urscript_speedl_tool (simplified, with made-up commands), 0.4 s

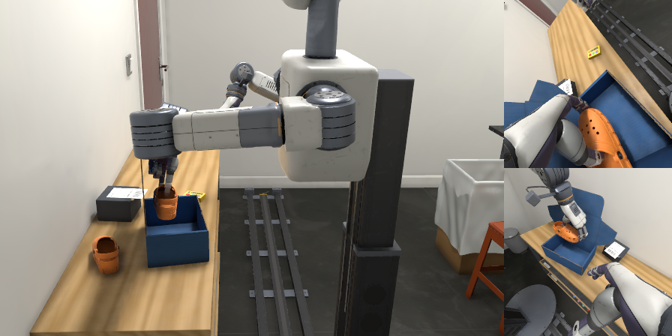R -56 483 1541, 33 88 -33, -91 20 -36, 96, tips 15 -12 123, 23 106 124, 6 106 125, -10 40 66, -21 39 60. L -235 558 1300, -11 94 -34, 25 -30 -92, 79, tips 15 -3 125, 24 -97 126, 7 -96 125, -10 -42 56, -22 -42 51. Base. Camera 730, 1 35 94, 100 -1 0

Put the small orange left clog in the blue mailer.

right: speedl(in_tool([0.000, 0.000, 0.000, 0.00, 0.00, 0.00]), a=5)
right: rq_move(0)
right: set_thumb([0.000, 0.000, 0.000])
right: set_index([0.000, 0.000, 0.000])
right: set_middle([0.000, 0.000, 0.000])
right: set_ring([0.000, 0.000, 0.000])
right: set_little([0.000, 0.000, 0.000])
left: speedl(in_tool([-0.001, -0.044, -0.004, 0.00, -0.02, -0.04]), a=5)
left: rq_move(84)
left: set_thumb([0.000, 0.000, 0.000])
left: set_index([0.000, 0.000, 0.000])
left: set_middle([0.000, 0.000, 0.000])
left: set_ring([0.000, 0.000, 0.000])
left: set_little([0.000, 0.000, 0.000])
set_base([0.000, 0.000, 0.000])
